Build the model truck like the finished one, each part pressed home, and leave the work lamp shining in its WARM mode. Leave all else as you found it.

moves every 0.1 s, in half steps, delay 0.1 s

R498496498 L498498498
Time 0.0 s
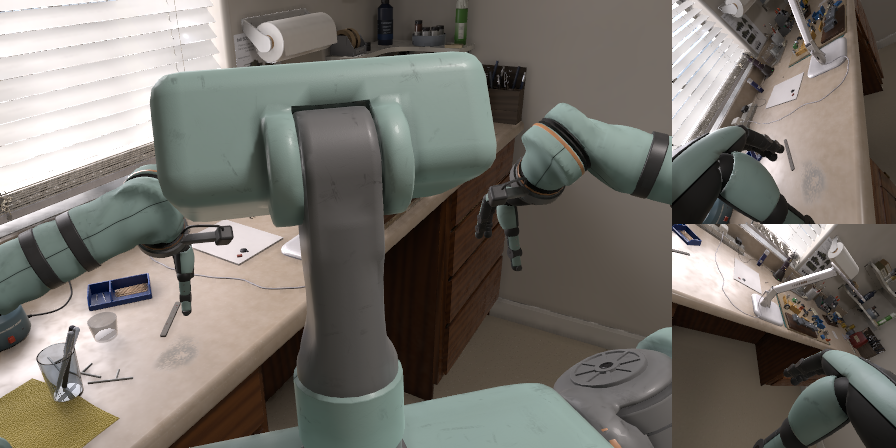C524 R556591426500600500477500597081t513490603i518589604m503590605e625561365 L446603424500600500523500403081t513510603i518411604m503410605e391580361

R499492496 L499490496e500488498
R501478494e500490502 L501476496e500458492
R501462494502500500500e500478502 L501462494502500500500e501436486
R499452494e499470506 L499450494e503430484
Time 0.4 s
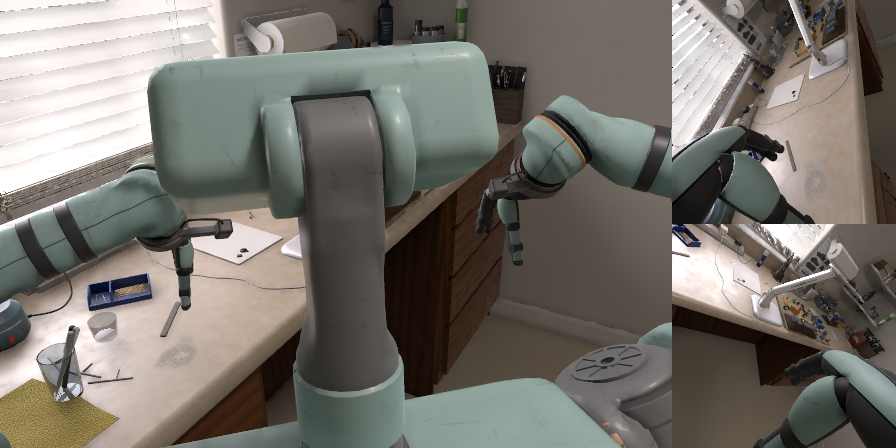C524 R556588426500600500477500597081t513490603i518589604m503590605e625560365 L446600424500600500523500403081t513510603i518411604m503410605e391576361

R499444494e497464507 L499442496e505428485
R498448498e497464507 L498448498e507436487
R500454500e497464506 L498456498e506446489
R500458500e497462504 L498458500e506448491
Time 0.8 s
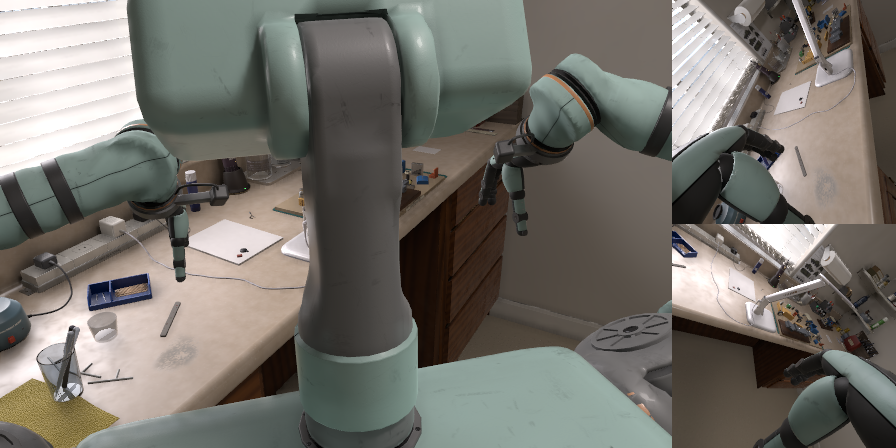C524 R557575425500600500477499597081t513490603i518589604m503590605e624549365 L446587424500600500523500403081t513510603i518411604m503410605e392557356

R498458500e498460502 L498458500e506448491
R498458500e497460504 L498458498e506450491
R498456498e497460504 L498458498e505450493
R498462498e498460502 L500464498e505452493
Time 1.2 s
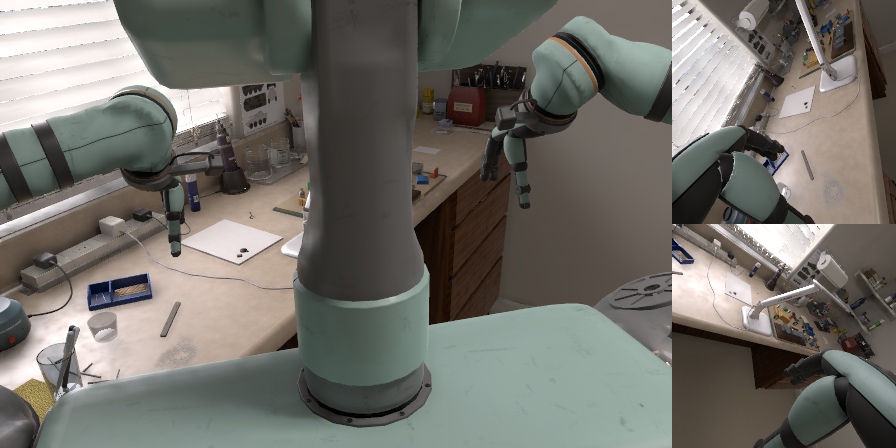C524 R557567426500600500477500597081t513490603i518589604m503590605e624543365 L446579424500600500523500403081t513510603i518411604m503410605e393548355

R498476500e498466502 L500476500e505462495
Le504478499
hold
R498498498498500500500
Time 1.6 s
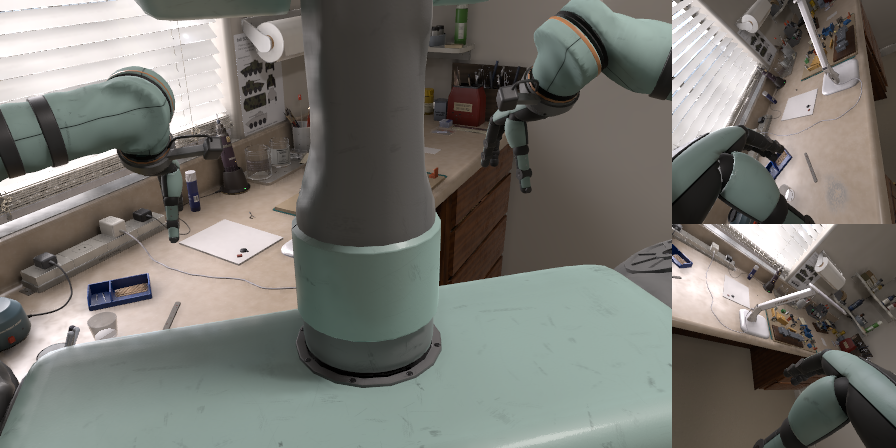C524 R556563426500600500477500597081t513490603i518589604m503590605e624536365 L446576424500600500523500403081t513510603i518411604m503410605e394539353

L498494498
hold
hold
Ri499500500m500494500
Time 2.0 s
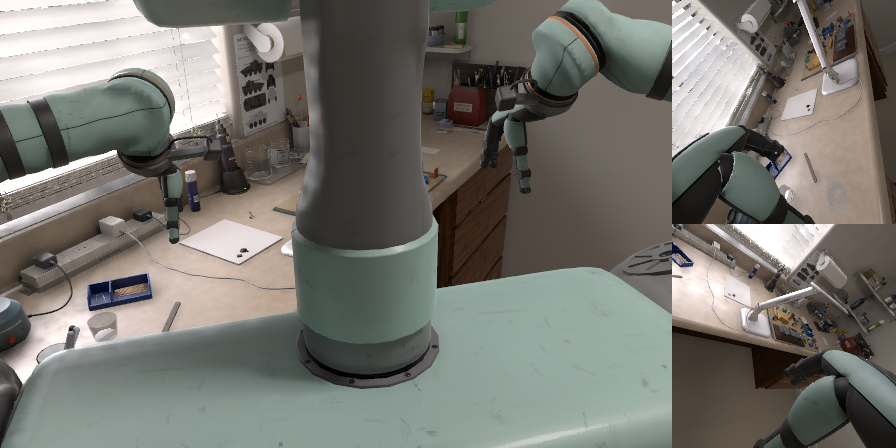C524 R556563426500600499477501597081t513490603i518589604m503590605e624536365 L446576425500600500523500403081t513510603i518411604m503410605e393539353

Ri497500500m500472495
Ri496500500m501453477
Ri496500500m502457464
Rm503476467
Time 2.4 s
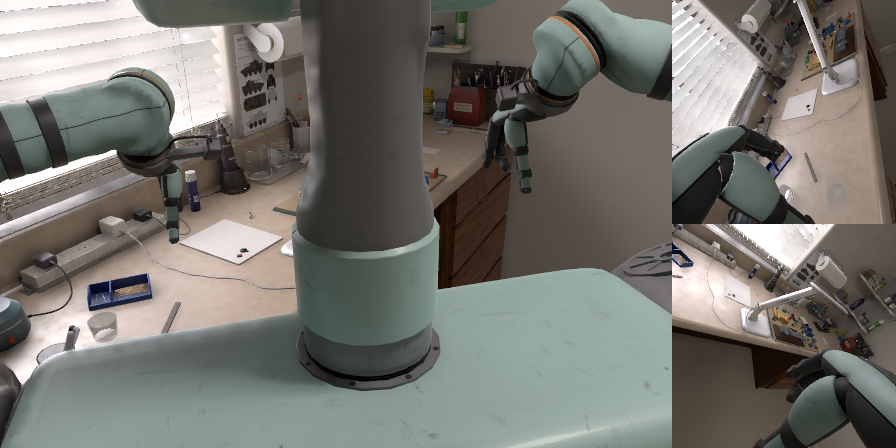C524 R556563426500600499477500597068t513490603i515589604m502551592e624536365 L446576425500600500523500403081t513510603i518411604m503410605e393539353

Rm501492481
hold
Rm500499495
Rm500500496 L497496495498500500500
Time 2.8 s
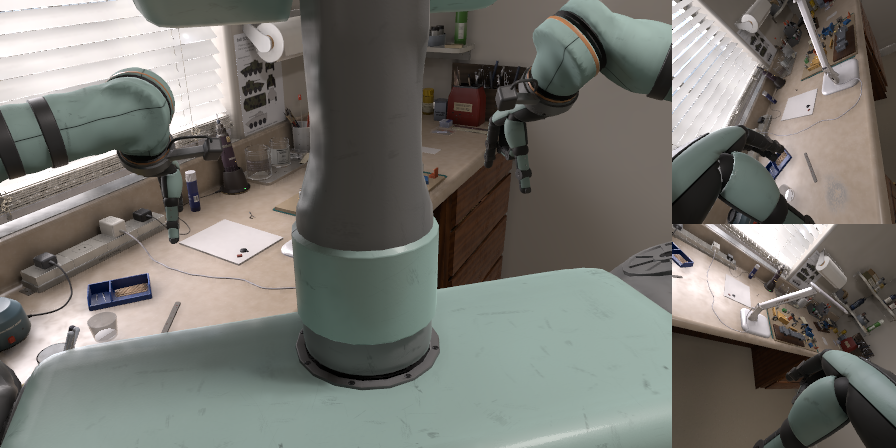C524 R556563426500600499477500597060t513490603i513588604m505536566e624536365 L446576425500600500523500403081t513510603i518411604m503410605e393539353

L487502481492504498500
L472512464486508497500
L452522442478512496500
L436532422469516494500
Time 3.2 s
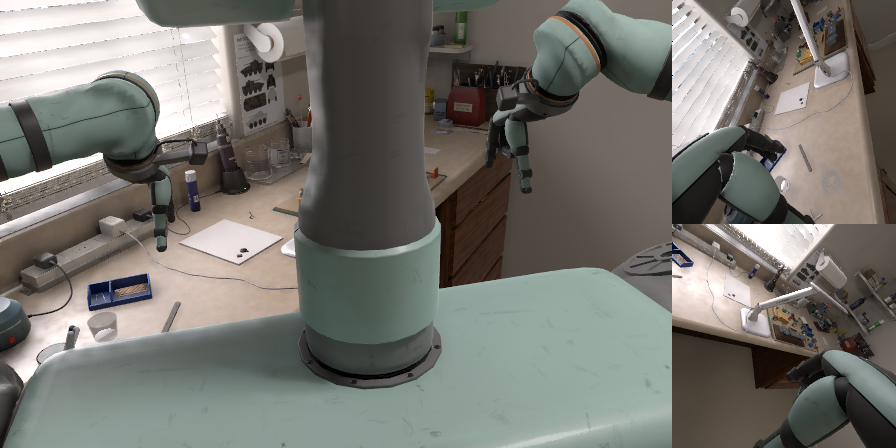C524 R557563426500600499477501597060t513489603i513588604m505536562e624536365 L440579417501599490517490402081t513510603i518411604m503410605e388540347

L428536411464518495500
L426538408462520497500
L426538408462522497500
L428540409462520499500
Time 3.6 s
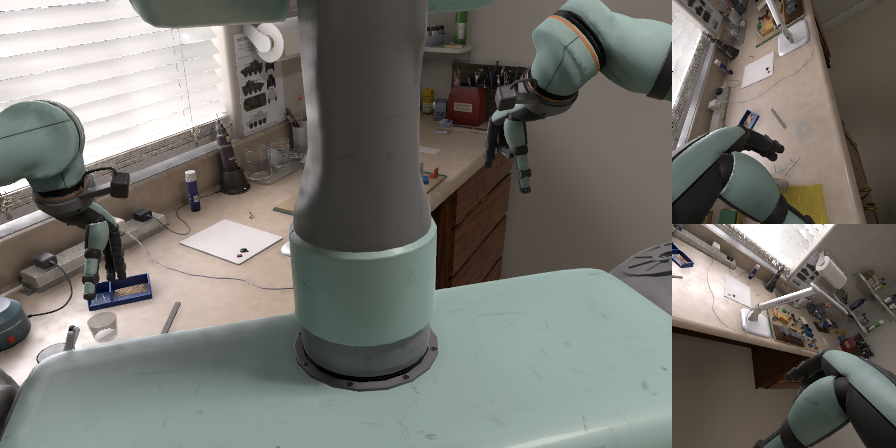C524 R556563426500600500477500597060t513489603i513588604m505536562e624536365 L424588397501593463502463407081t513510603i518411604m503410605e378542332

L428540407459520502500
L428540407459520502500
L428540407460520505500
L428540407462522507500
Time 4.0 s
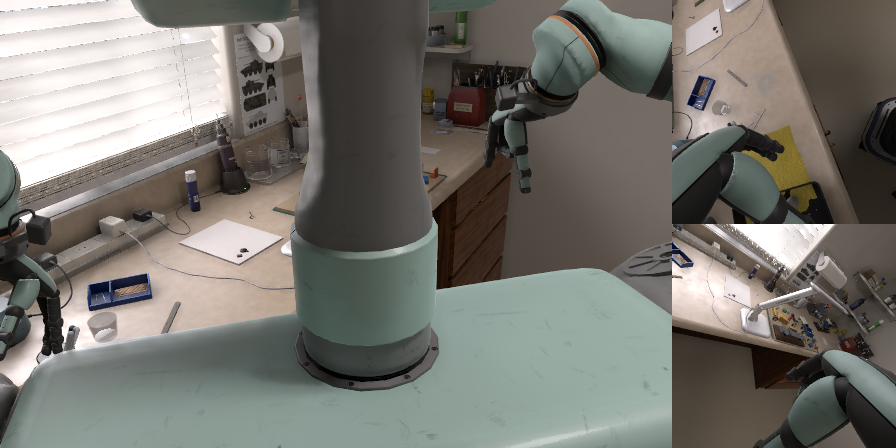C524 R556563426500600499477500597060t513489603i513588604m505536562e624536365 L408597376492578438489438422081t513510603i518411604m503410605e374542320

L430540409462522507500
L437538414466518508500
L452530434474514507500
L466518455480510506500
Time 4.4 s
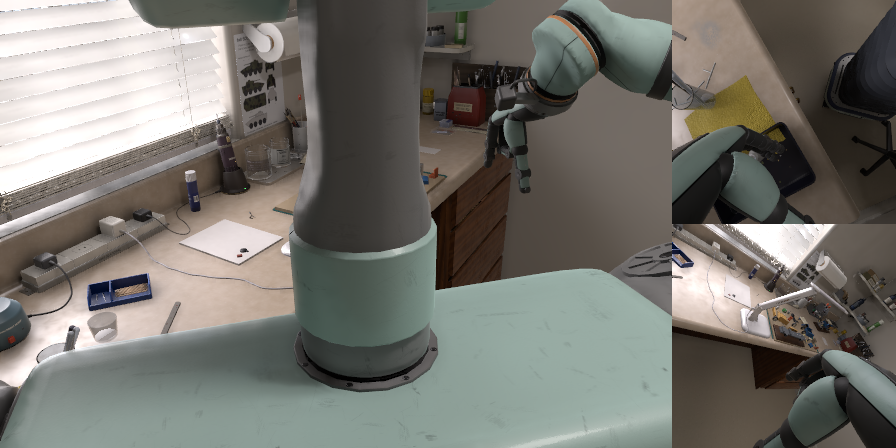C524 R556563426500600500477500597060t513489603i513588604m505536562e624536365 L394605358479561424483421441081t513510603i518411604m503410605e372542312

L484508477489506504500
hold
L500498498
hold
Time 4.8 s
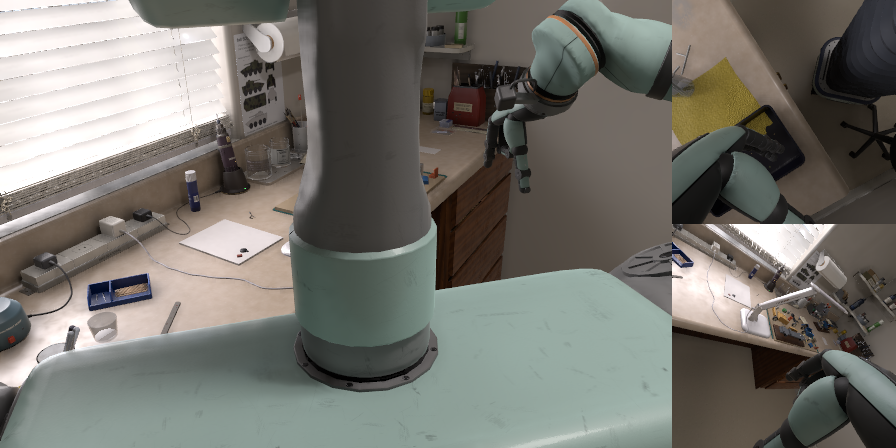C524 R556563426500600499477500597060t513489603i513588604m505536562e624536366 L392606355476557421483418446081t513510603i518411604m503410605e372543311

hold
hold
L501496496
L501494496
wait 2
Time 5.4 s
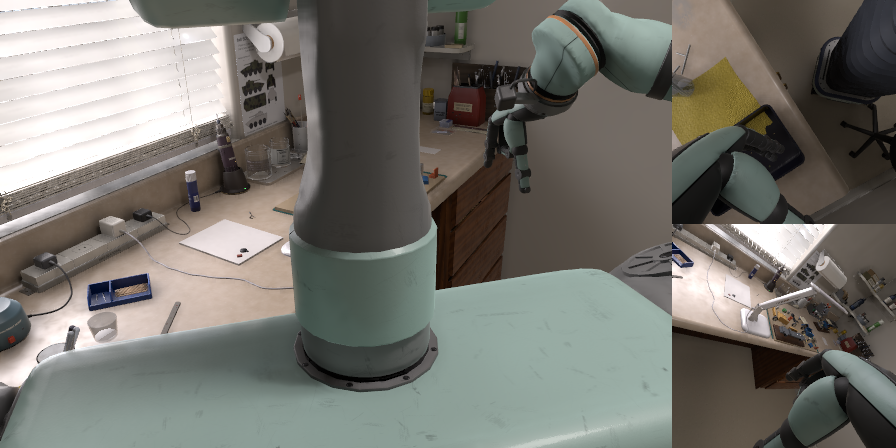C524 R556563426500600500477500597060t513489603i513588604m505536562e624536365 L392606354476557421483418446081t513510603i518411604m503410605e372543311

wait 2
R495500495499500504500
R484504489496500511500
R470506484490498520500
R459508478484498530500e500504502
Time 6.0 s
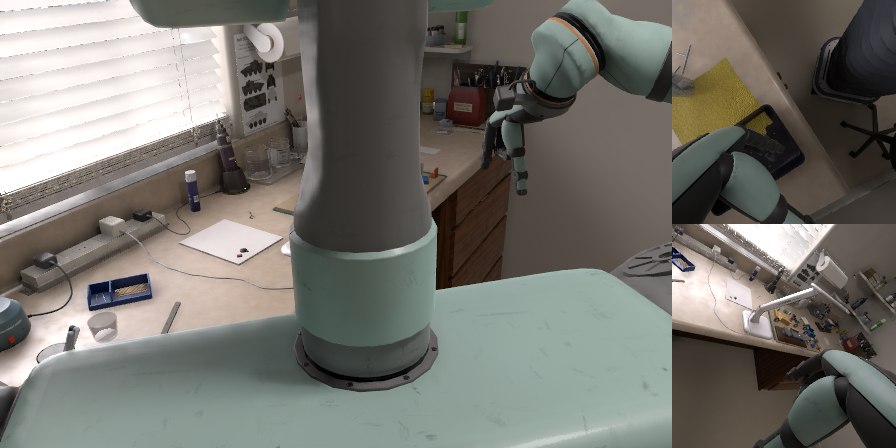C524 R554564425496600498477501597060t513489603i513588604m505536562e624537366 L392606354476557421483418446081t513510603i518411604m503410605e372543311

R451510470479500537500
R440506462471502545500
R433500456463504554500
R428488451458508561500e504520501
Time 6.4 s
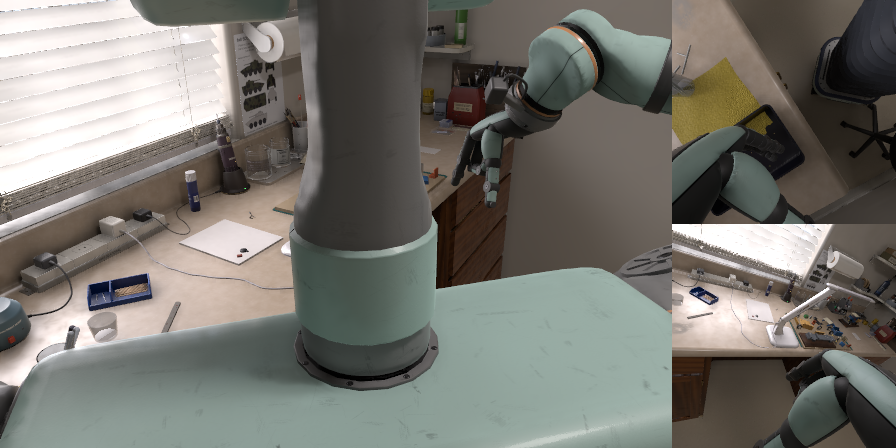C524 R540566417464591479475513596060t513489603i513588604m505536562e624541367 L392606354476557421483418446081t513510603i518411604m503410605e372542311

R426474449448514567500e504518499
R430458452437518573500e506528499
R438442462428522580500e506536499
R452428476417528582500e507532495
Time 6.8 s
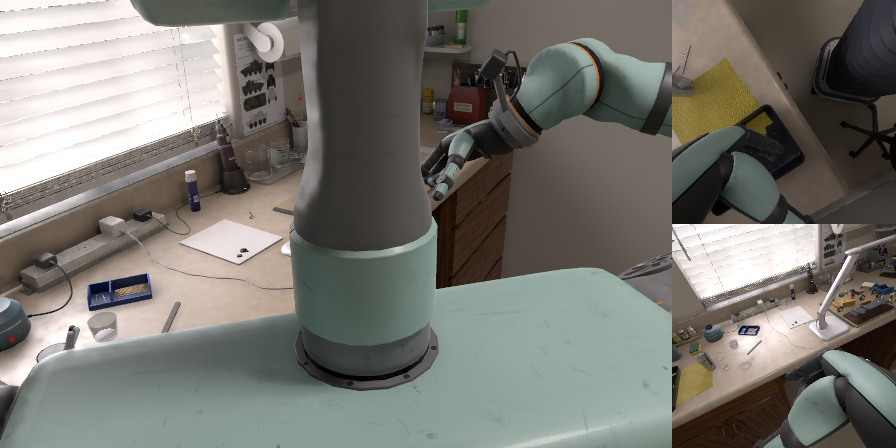C524 R525560407428554457474535590060t513489603i513588604m505536562e625544367 L392606354476557421483418446081t513510603i518411604m503410605e372542311

R470418496404532583500e507536493
R492420521396536584500e507538493
R516428546388540584500e509540487
R538448568380540583500e511544484
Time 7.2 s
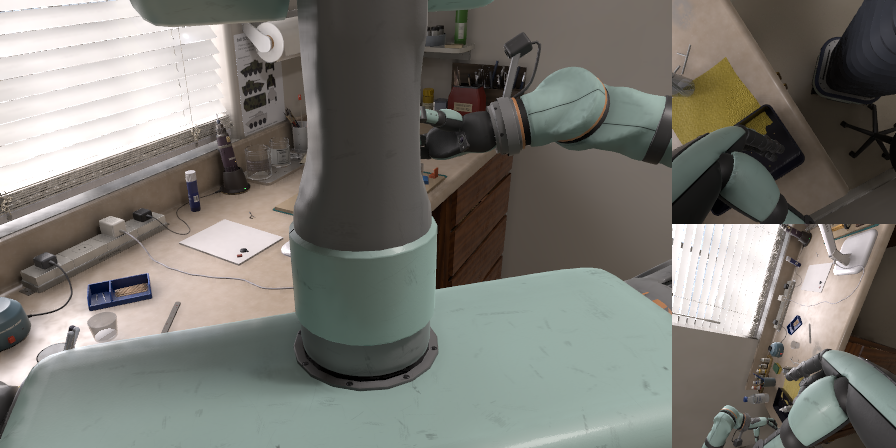C524 R517539409410462477456572553060t513489603i513588604m505536562e627553364 L392606354476557421483418446081t513510603i518411604m503410605e372543311

R559476587374542582500
R575514594371542579500
R585552588369544576500
R589588574369544575500e512540472
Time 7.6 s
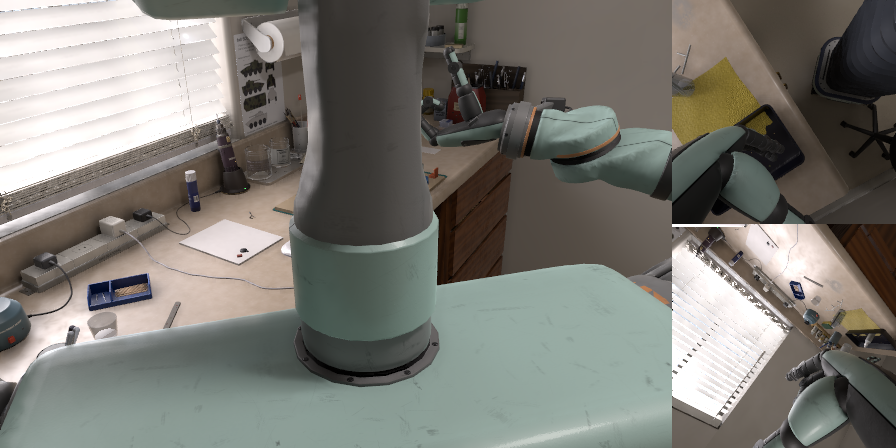C524 R530534428445431548425566508060t513489603i513588604m505536562e629559361 L392606354476557421483418446081t513510603i518411604m503410605e372542311

R588616552373546569500e512538470
R581636524376546564500e510534469
R571642493381546556500e510526469
R562642465386544551500e508522469
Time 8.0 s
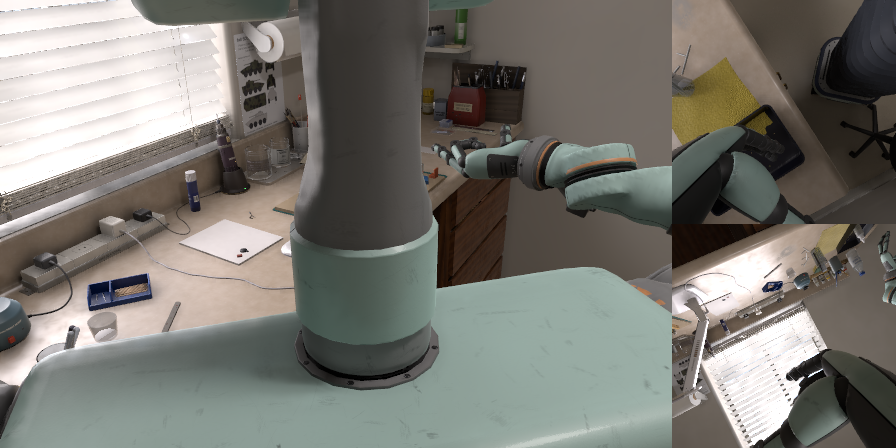C524 R552566441500505600401511499060t513489603i513588604m505536562e632568352 L392606355476557421483418446081t513510603i518411604m503410605e372542311

R550634442392542544500e508520469
R539618424399540536500e508518469
R531598414409536529500e508510471
R523578411418532523500e505506476
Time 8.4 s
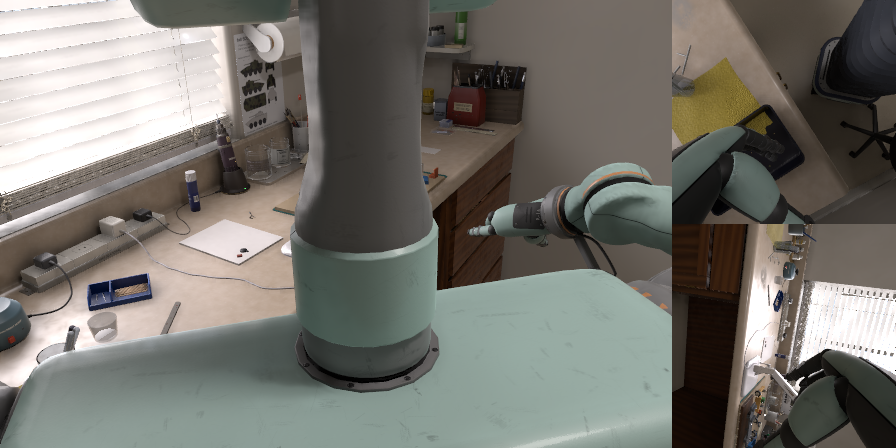C524 R562596427513576563405490531060t513489603i513588604m505536562e634572345 L392606354476557421483418446081t513510603i518411604m503410605e372543311

R517560414429528517500e507506475
R512546419438524513500e504504480
R510534429447520510500e503502484
R507520442460514507500e502500488
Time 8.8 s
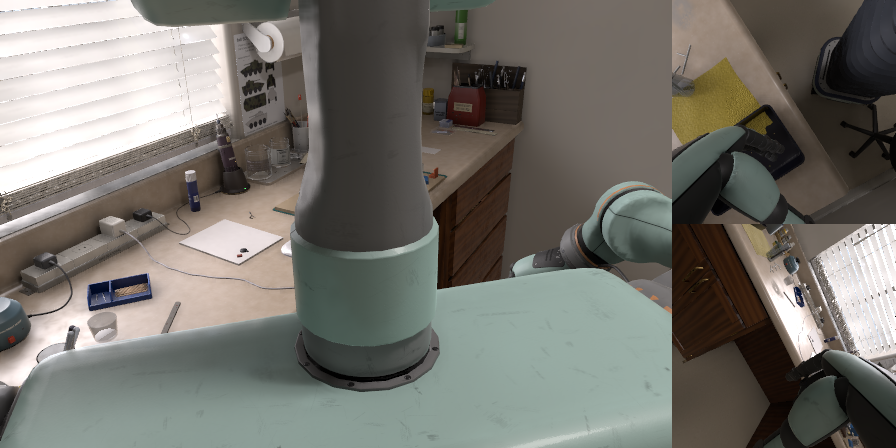C524 R565609409510597520414499551060t513489603i513588604m505536562e634574341 L392606354476557421483418446081t513510603i518411604m503410605e372542311

R504512456471510504500e502500490
R503506472481506502500e501500494
R503500486492502500500e500500498
R501498494
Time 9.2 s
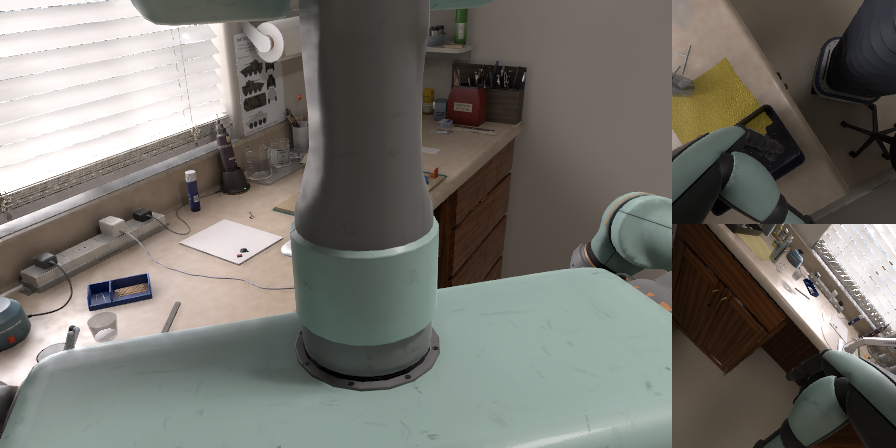C524 R567613399507600496418508557060t513489603i513588604m505536562e635574338 L392606355476557421483418446081t513510603i518411604m503410605e372543311

R500496498498500500500
R500496498
hold
hold
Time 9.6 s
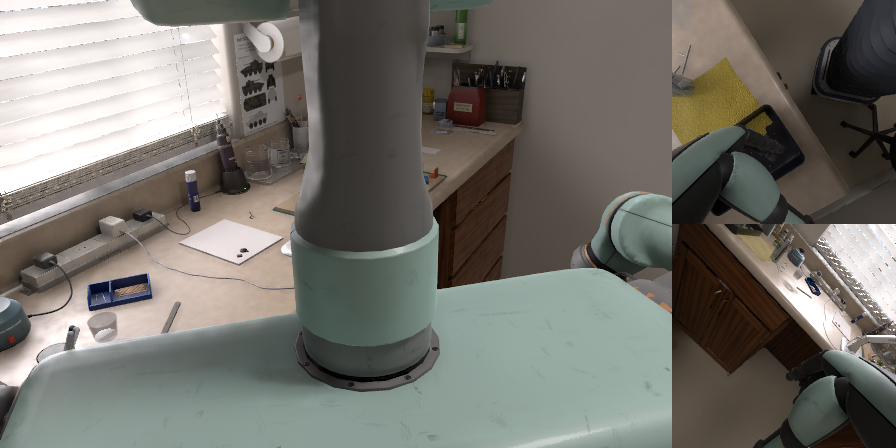C524 R567613399507600495418509557060t513489603i513588604m505536562e635574338 L392606355476557421483418446081t513510603i518411604m503410605e372543311

hold
R501496496
R501494496
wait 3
B501498501
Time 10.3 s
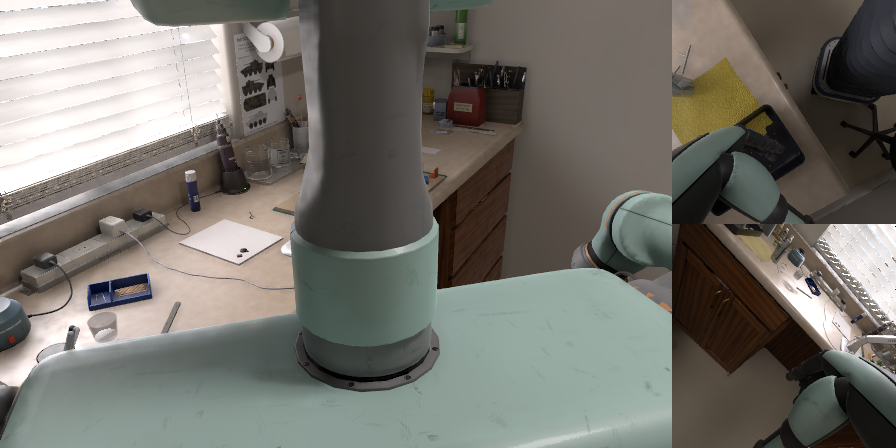C524 R567613398507600495418509557060t513489603i513588604m505536562e635574338 L392606355476557421483418446081t513510603i518411604m503410605e372543311

B504494503
B507490506
B509486508
B512482510
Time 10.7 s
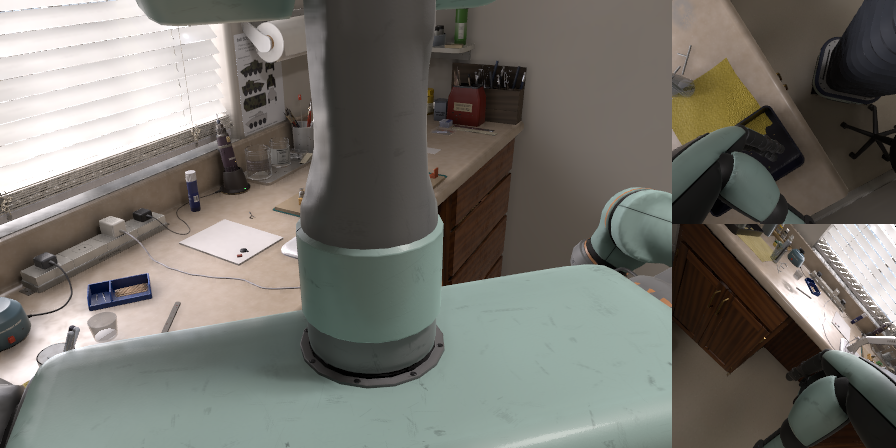C524 R567612401508600495418509556060t513489603i513588604m505536562e638574344 L393606355477557421484418445081t513510603i518411604m503410605e375542312

B515478512
B517474515
B519470517
B522467519
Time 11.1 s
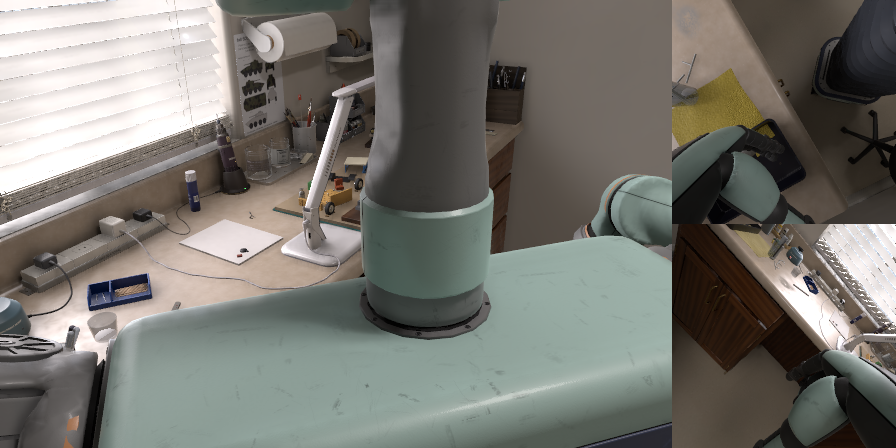C524 R572612411508600495416509553060t513489603i513588604m505536562e643574355 L399606359480557420486418445081t513510603i518411604m503410605e381543315

B525464521
B527461522
B529457524
B531455526
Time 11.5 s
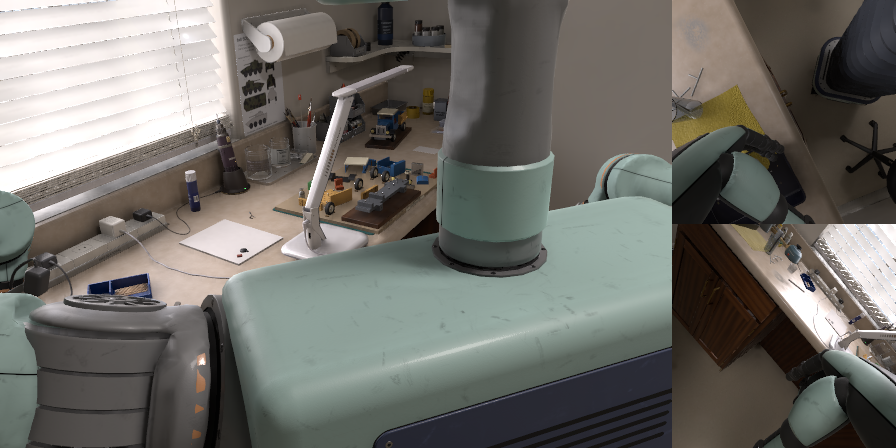C524 R578612429508600496412509548060t513489603i513588604m505536562e652574378 L409606367485557419489418444081t513510603i518411604m503410605e394542322

B533452527
B534450529
B535448530
B537446531
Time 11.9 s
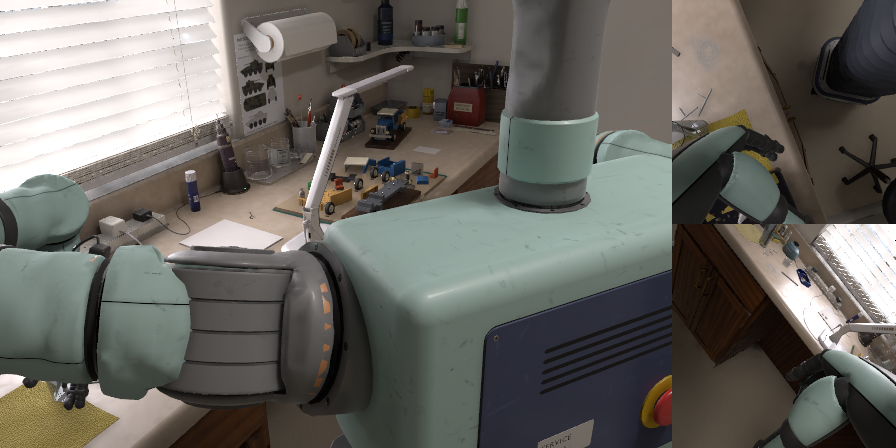C524 R584612458508600496408509539060t513489603i513588604m505536562e665574418 L423606379493557418495418443081t513510603i518411604m503410605e414542334

B539444532
B540443533
B540442533
B541441534
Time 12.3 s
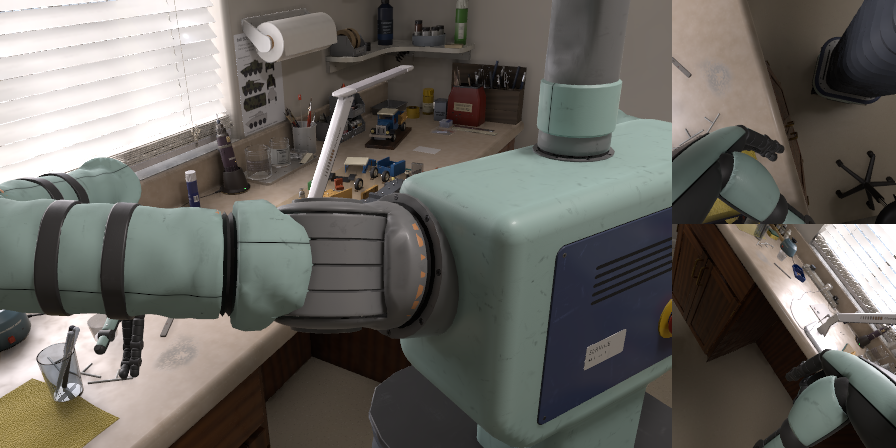C524 R588612484509600497405509531060t513489603i513588604m505536562e671574447 L434606391500557418500418443081t513510603i518411604m503410605e427542344

B542440535
B541440534
B541440534
B542440535
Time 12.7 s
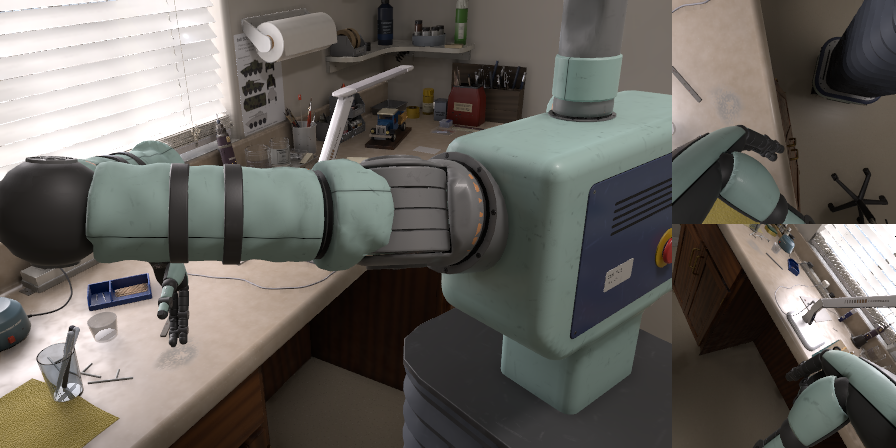C524 R590613517509600498403509520060t513489603i513588604m505536562e676574488 L446606408509557418506418443081t513510603i518411604m503410605e445542360

B541441534
B540441533
B540443533
B539444532
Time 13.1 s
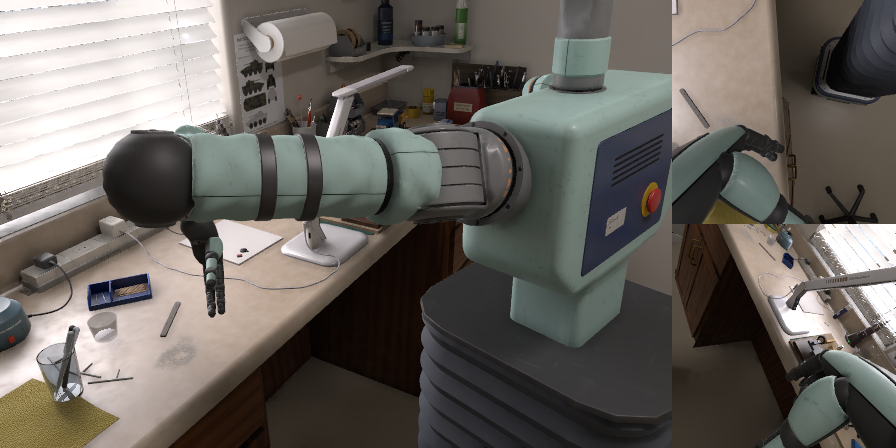C524 R588613549509600499401509510060t513489603i513588604m505536562e677574530 L457606426518557420512418444081t513510603i518411604m503410605e460543378

B537446531
B536448530
B535449529
B533451528
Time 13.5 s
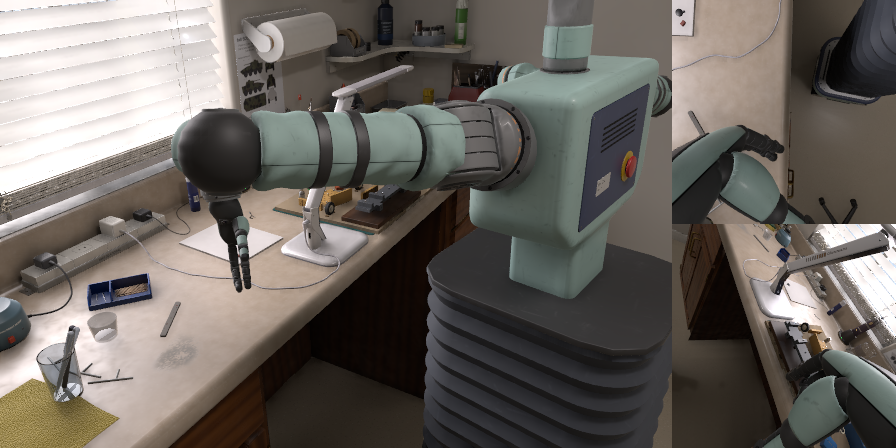C524 R582613582509600500400509499060t513489603i513588604m505536562e672574576 L465606445526557422518418446081t513510603i518411604m503410605e475542400

B531454527
B530457525
B528460523
B525463521
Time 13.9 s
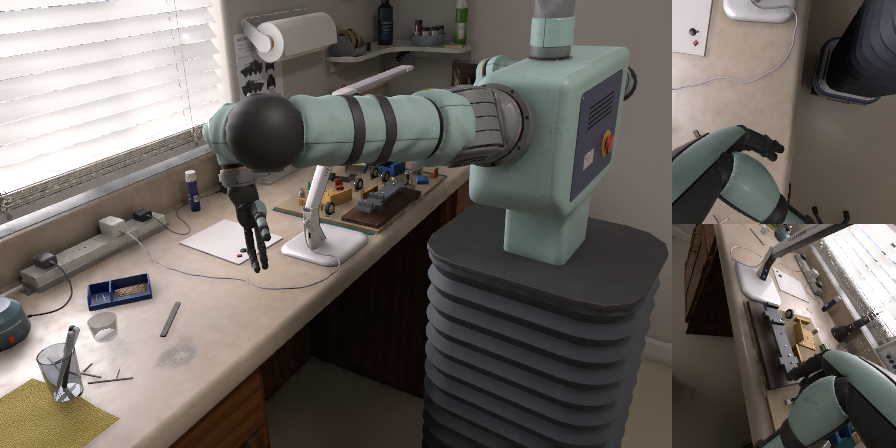C524 R576613605509600500401509491060t513489603i513588604m505536562e666573606 L471606460532557424522418448081t513510603i518411604m503410605e484542415

B522466519
B520470517
B518474515
B515477513
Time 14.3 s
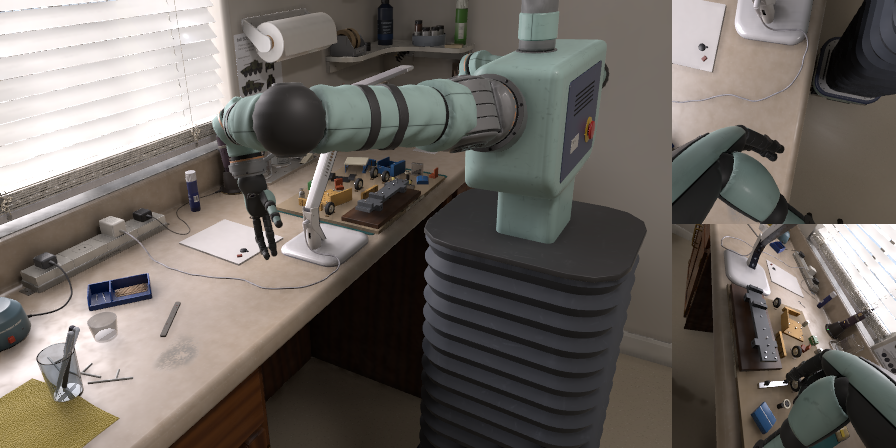C524 R571613620509600501401509486060t513489603i513588604m505536562e662573622 L473606469536557426525418449081t513510603i518411604m503410605e488542423

B512481511
B510485508
B508489506
B505493504
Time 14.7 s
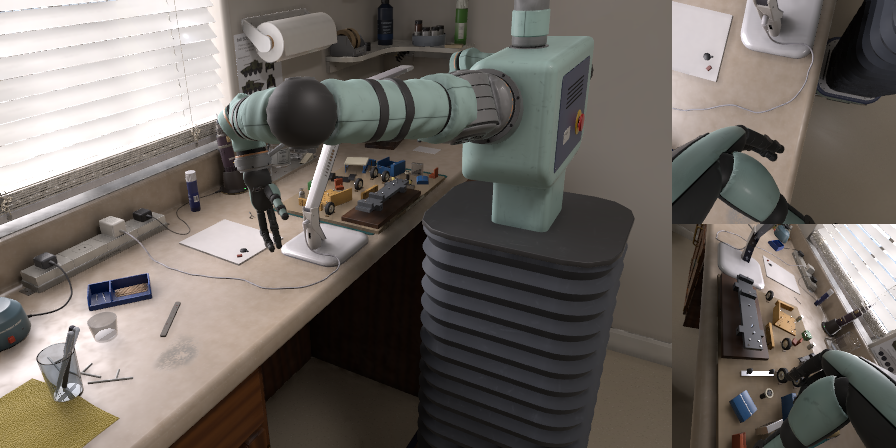C524 R567613630509600501402509482060t513489603i513588604m505536562e658573635 L475606476539557427527418450081t513510603i518411604m503410605e491542430

hold
hold
hold
E497507
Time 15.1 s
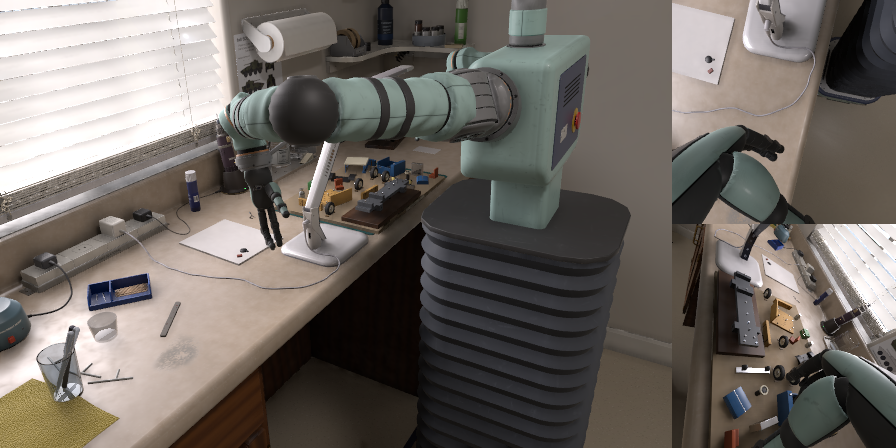C524 R566612632509600501402509482060t513489603i513588604m505536562e657573638 L475606477539557428527418450081t513510603i518411604m503410605e492542432

E487530
E474561
E463588
E459597
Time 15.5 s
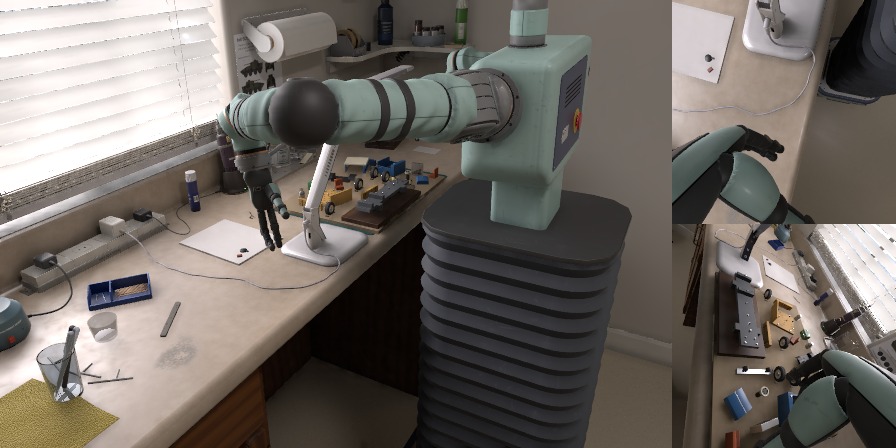C524 R566613632509600501402509482060t513489603i513588604m505536562e657574638 L474606477539557428527418450081t513510603i518411604m503410605e491543432

E465585
E477554
hold
hold
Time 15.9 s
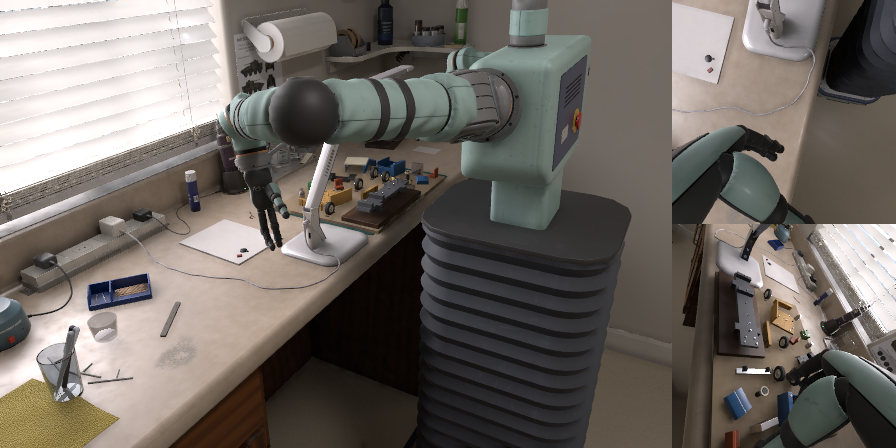C524 R566612632509600502402509482060t513489603i513588604m505536562e657574638 L475606476539557428527418450081t513510603i518411604m503410605e491542432

hold
hold
hold
hold
R496490499500496500500t500502501i500497501
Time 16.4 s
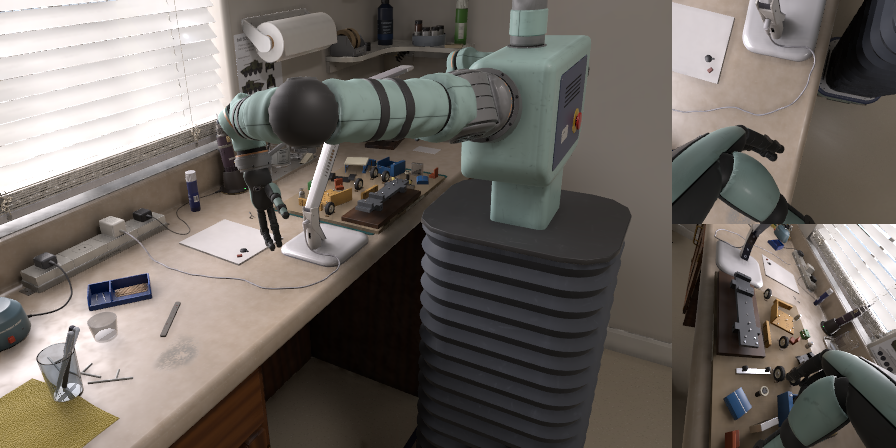C524 R566612632509600501402509482060t513489603i513588604m505536562e657574638 L475606477539557428527418450081t513510603i518411604m503410605e491542432

R484486499499490501500t500508501i500492501
R462506499497474503500t500512501i500488501
R438532501497456503500t500512501i500490500e427550524
R419548500497442506500e401574519
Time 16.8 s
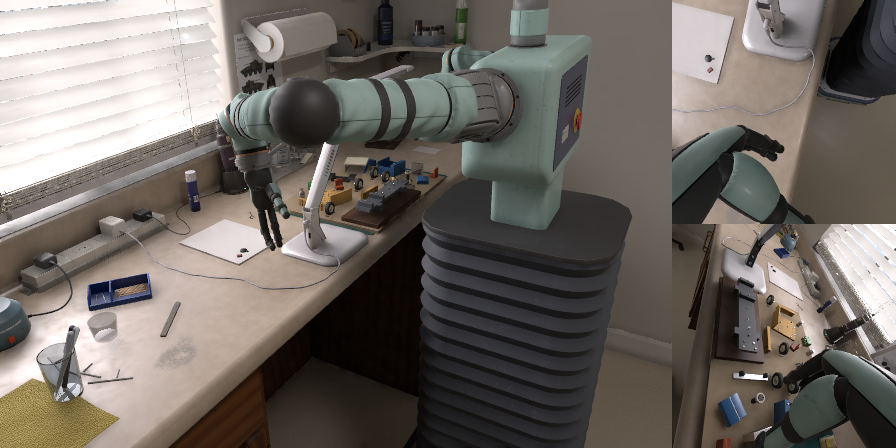C524 R562612632508600501404508472051t513495604i513579607m505536562e652574641 L475606476539557428527418450081t513510603i518411604m503410605e491542432

R411554495499434507500t500505499i500494499e384576511
R409556493497432509500t500503498i500497499e378568502
R416554492497438509500t500507499i500496500e384554494
R442546494497456506500t500499500e415538488
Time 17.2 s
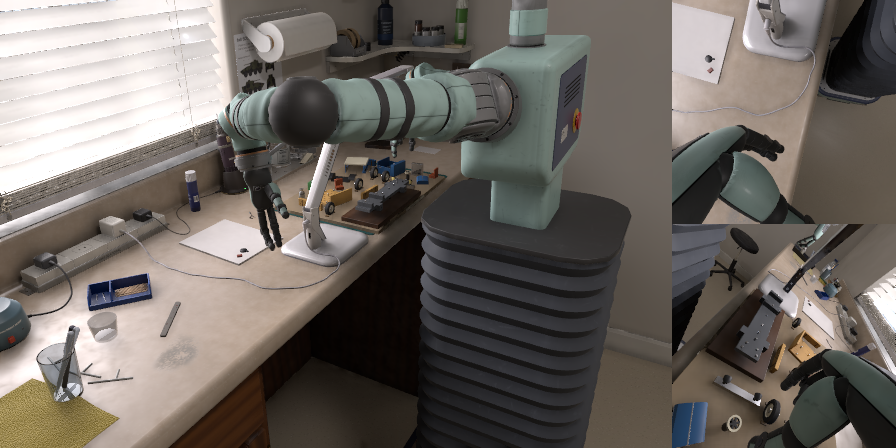C524 R542625631503600501428503430036t513505605i513570605m505536562e627590644 L474606477539557428527418450081t513510603i518411604m503410605e491542432

R470534496499474504500t500511500i501485499m500500499
R490518499t500501500i500498500m501500500
R500504500501498501500t500503500i500501500
Rt500500499i499505500m500500501
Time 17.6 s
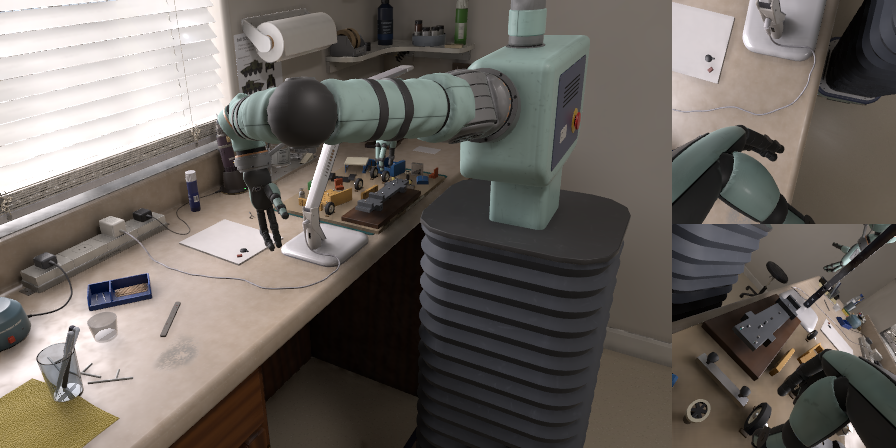C524 R533633630500600500447500415025t513512605i513562605m505536562e615596642 L474606476539557428527418450081t513510603i518411604m503410605e492542431

Rt500501500
hold
hold
hold
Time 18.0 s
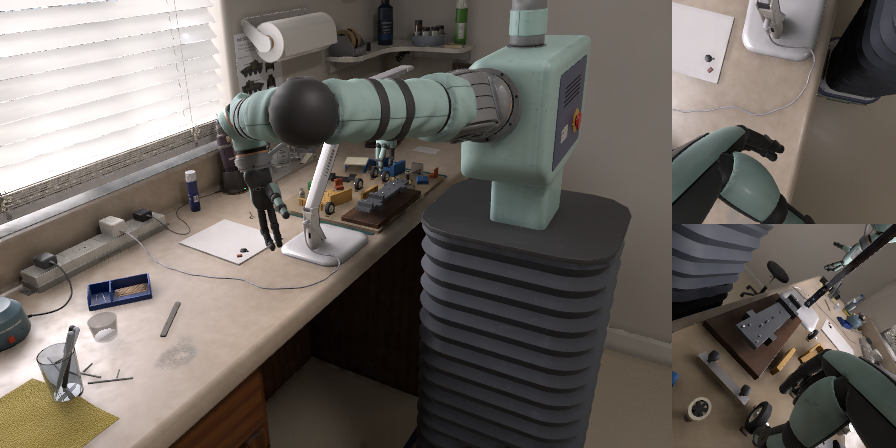C524 R533633631500600500447500415027t513512605i513566605m505536563e614596641 L474606476539557428527418450081t513510603i518411604m503410605e492542432

R501496501
hold
hold
hold
R503510500
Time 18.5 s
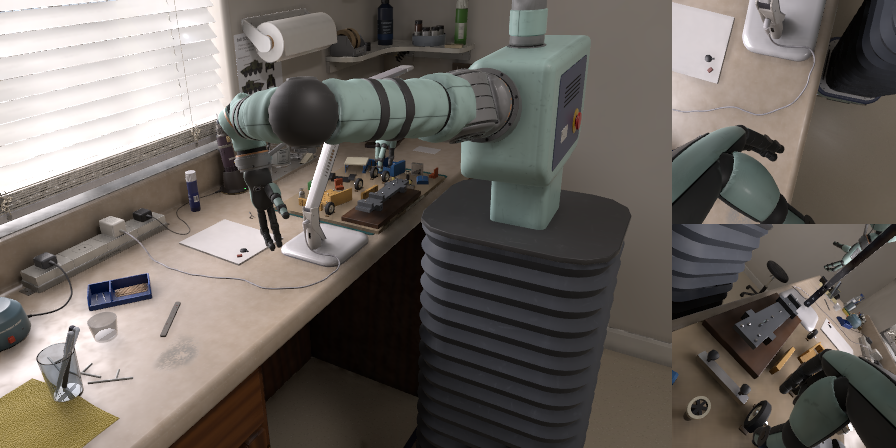C524 R533633631500600500447500415027t513512605i512566605m505536563e614596641 L475606476539557428527418450081t513510603i518411604m503410605e492542431

R503522500
R503526500
R503524500
R501516499
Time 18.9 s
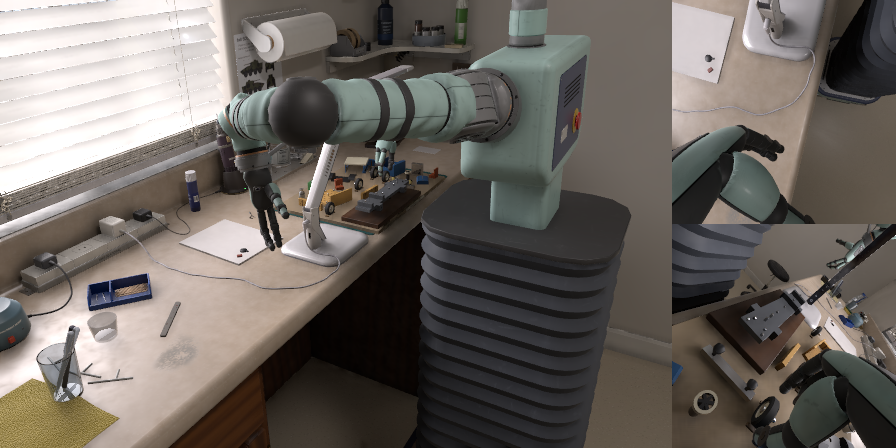C524 R533637631500600500447500415027t513512605i512566605m505536563e614598640 L475606476539557428527418450081t513510603i518411604m503410605e492542432

R501508499
hold
hold
R501498501t500503500i500497500
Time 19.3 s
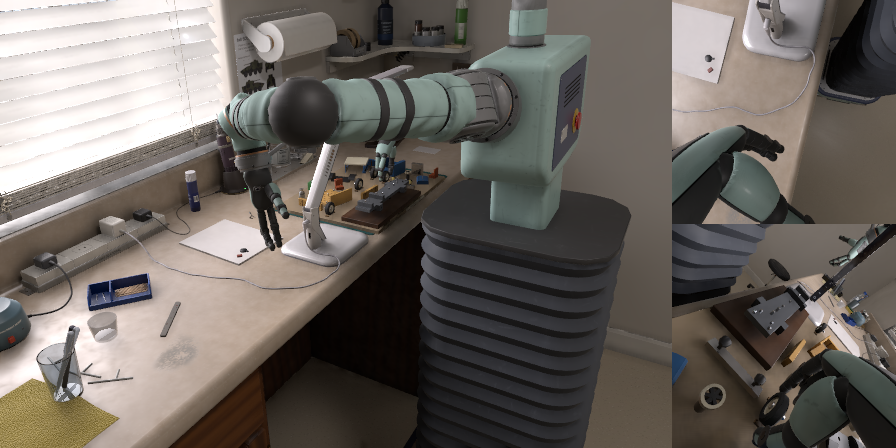C524 R533640631500600500447500415027t513512605i512566605m505536563e614599639 L475606476539557428527418450081t513510603i518411604m503410605e492542432

Rt500505500i500495500
Ri500495500
Rt499505500i500495500
Rt499502500i500498500
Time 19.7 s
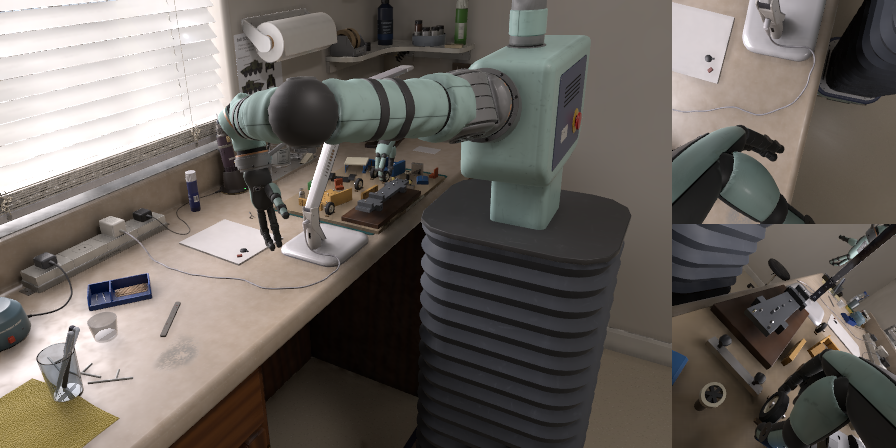C524 R533640631500600500447500415020t513517605i513562605m505536563e614599639 L475606476539557428527418450081t513510603i518411604m503410605e492542432

Rt500505499i501496499m500500499
Rt501508498i501492498m500500497
Rt501511498i501489498
R501494499i501490498m500500497
